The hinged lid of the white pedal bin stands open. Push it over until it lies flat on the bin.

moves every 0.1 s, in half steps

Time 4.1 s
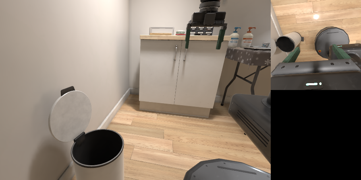C520 R568506397500600500598500479110e609389339

R500500500500500500460
R490502500502498500460
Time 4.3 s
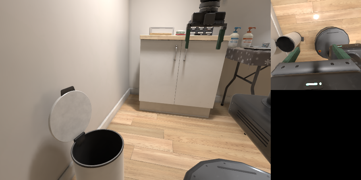C520 R568506397500600500598500479110e608389339

R471506501502492502460
R447512502504486503500
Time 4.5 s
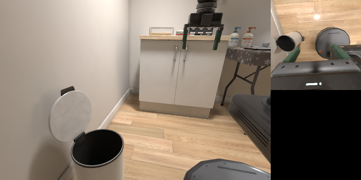C520 R564507397499600501599501483102e607389340

R424518502507482505500
R408522501509478506460
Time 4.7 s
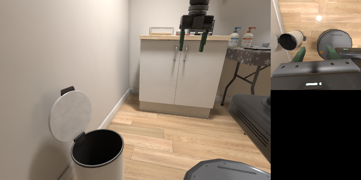C520 R554509398498600504600503491060e603389342

R402524504509476506460
R398524503509474508460
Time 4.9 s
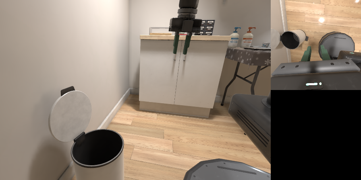C520 R543512398495600507600505500021e596391345

R396524503509474508469
R396524503509474508500
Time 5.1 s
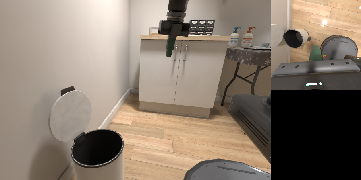C520 R531515398492599510599507511000e588392348

R396524503509474508500
R398524503509474508500
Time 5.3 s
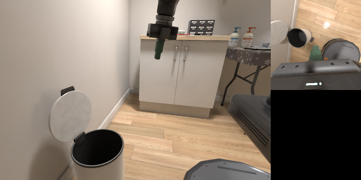C520 R520518398489599512597509521000e580395349

R398524503511474506500
R398524503511474506500
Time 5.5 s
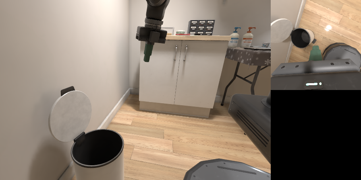C520 R508521399486598515595509531000e572398351

R395522505509474508500
R397522505509474508500
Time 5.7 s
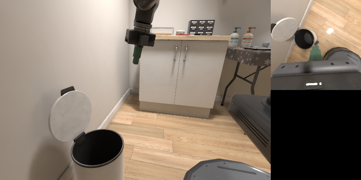C520 R496523399482597516591511540000e565402352

R398524503509474508500
R398524503509474508500
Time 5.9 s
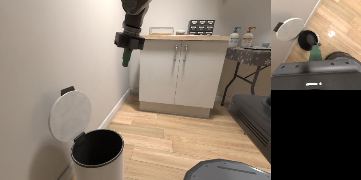C520 R485526399478596517586511549000e558406353

R395524505509474508500
R397524505509474508500
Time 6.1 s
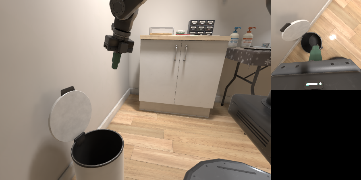C520 R473529400474595518581511558000e551411354

R398522503511474508500
R398522503511474508500
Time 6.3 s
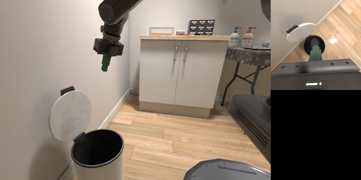C520 R462532400469593519574511566000e544417354

R398522503509474506500
R397524505509474506500
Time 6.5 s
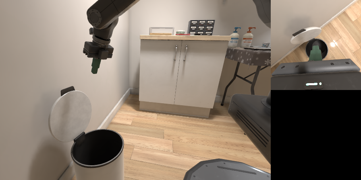C520 R450535400466592519567510574000e537423355

R395524505509474508500
R398522503509474508500
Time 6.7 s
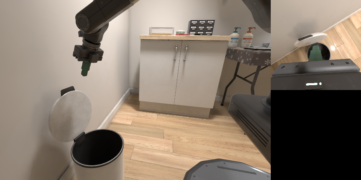C520 R438537401462591518559509580000e531431355

R398522503509476508500
R402522504509476508500
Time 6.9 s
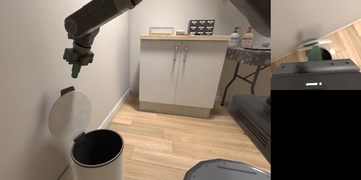C520 R427540401458589517551507586000e525439356

R406522505509476506500
R422516504507480505500
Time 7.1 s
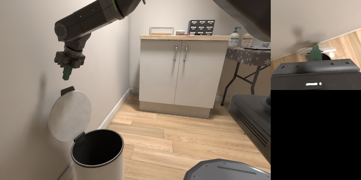C520 R417543401455588516543505590000e520449356

R445512502505486505500
R469504502503492505500
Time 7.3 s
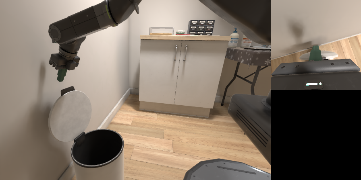C520 R411544401453587516539504592000e517455357

R487500502502496502500
hold
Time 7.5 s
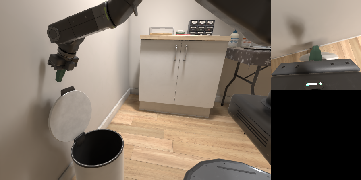C520 R410544401453587516538504592000e516457357

hold
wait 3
R504496501
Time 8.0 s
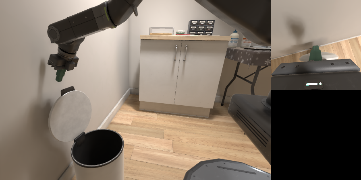C520 R410544401453587516538504592000e516457357

hold
hold
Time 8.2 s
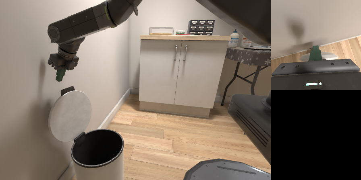C520 R411544401453587516538504592000e516457357

hold
R504518499
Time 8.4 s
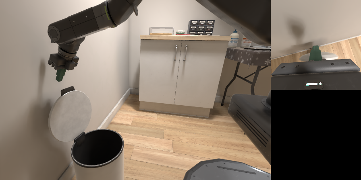C520 R411544401453587516538504592000e516457357

R506538499
R515552497
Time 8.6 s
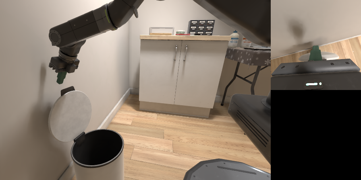C520 R411548401453587516538504592000e516458357

R526552493
R541546485
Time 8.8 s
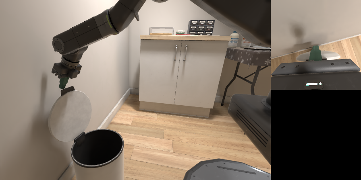C520 R414554401453587516538504592000e516459357

R553534479
R562516473499500496500
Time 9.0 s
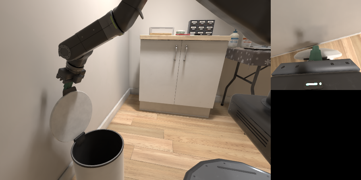C520 R419558398452587516538504592000e517455356

R571508471496500489500
R582506467495500485500
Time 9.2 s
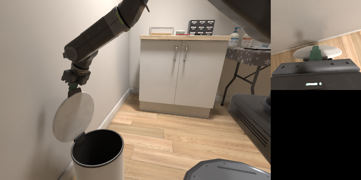C520 R427559395456588515538504592000e519450355

R593514461495500483500
R596526457493500482500
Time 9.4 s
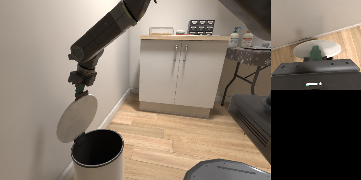C520 R437561391461591513538503592000e521445353

R595538459494500480500
R593550463494500480500
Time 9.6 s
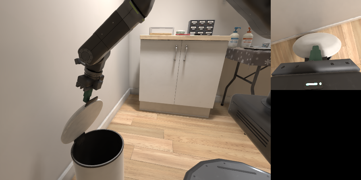C520 R447565386468594511538503592000e523442352

R586558463493500482500
R580568466493500482500
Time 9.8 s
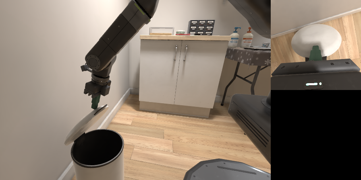C520 R457571382474596508539502592000e523442351

R573576469494500480500
R562584473494500480500
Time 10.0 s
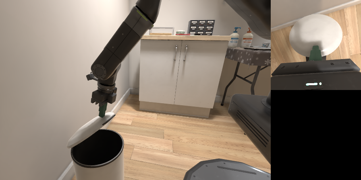C520 R465580379481598506539502592000e521445351

R555590478493500482500
R544592482495500483500
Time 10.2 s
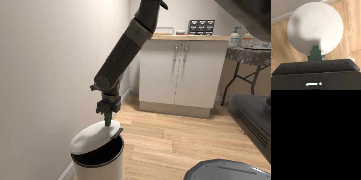C520 R471590376488599504539501592000e518451351

R533588486495500485500
R522572490496500487500
